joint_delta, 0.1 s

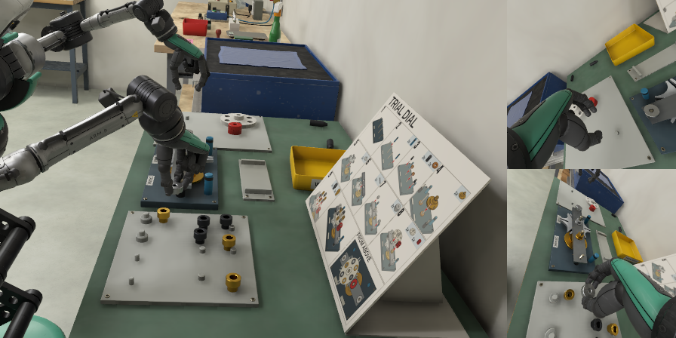R joints 102 63 -69 104 105 -73 -19, 539 -186 82, -2 1 -100, 50 86 0, 22, tips 15 27 124, 24 64 125, 6 64 125, -10 42 57, -22 41 51. L joints 132 70 -92 113 78 -84 50, 546 286 149, 0 0 -100, -99 -14 0, 36, tips 15 -22 124, 24 -72 126, 6 -72 125, -10 -40 66, -21 -39 59. Torso joints 135. Base. Camera 575 -1062 505, 11 91 -40, 99 -8 9

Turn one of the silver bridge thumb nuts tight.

R497451510463531474424485t502523493i499489497m500490496r500500500l501499501 L497441498508468446636499t500500500i500500500m500500500r500500500l500500500 B500500500
